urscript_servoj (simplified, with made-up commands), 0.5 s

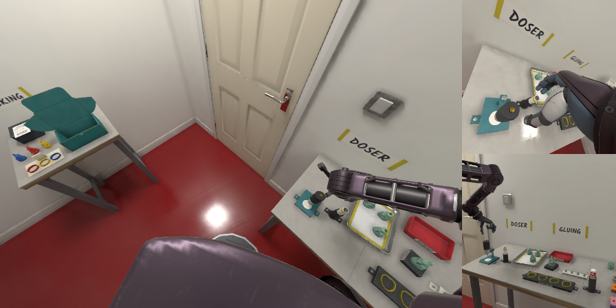R joints 87 54 -130 116 39 -81 142, 420 -298 216, 0 0 -100, 48 -87 0, 54, tips 12 6 105, 20 73 106, 5 73 105, -8 33 55, -18 33 50. Torso joints 877. Base. Camera 118 18 785, 52 17 -84, 30 -95 0
servoj([1.5184, 0.9452, -2.2701, 2.0200, 0.6819, -1.4134, 2.4815])
rq_move(83)
set_thumb([0.012, 0.006, 0.105])
set_index([0.020, 0.073, 0.106])
set_middle([0.005, 0.073, 0.105])
set_ring([-0.008, 0.033, 0.055])
set_little([-0.018, 0.033, 0.050])
set_torso([0.877])
set_base([0.000, 0.000, 0.0000])

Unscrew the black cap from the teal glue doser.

servoj([1.4885, 0.6615, -2.3239, 1.7119, 1.1165, -1.4074, 2.8860])
set_ring([-0.009, 0.033, 0.055])
set_torso([0.879])
set_base([0.000, 0.000, -0.0001])
